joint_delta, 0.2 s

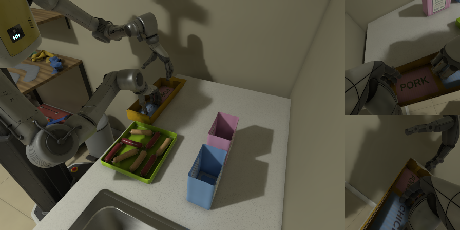R joints 30 26 -60 108 29 -60 11, 520 16 18, 5 -2 -100, 49 87 1, 64, tips 12 9 134, 25 88 135, 7 91 135, -12 91 132. L joints 30 37 -37 114 43 -92 40, 558 175 104, -34 0 -94, -90 28 33, 104, tips 8 17 130, 25 -120 131, 6 -117 133, -11 -120 127. Torso joints 915. Base. Camera 576 -757 607, 5 77 -64, 100 -8 -1

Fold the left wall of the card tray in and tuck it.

R492495493473495519491501t501506501i502514501m500500500r500500500 L476500543489486532544500t500498500i500511504m500511502r500511504 T498 B500500500
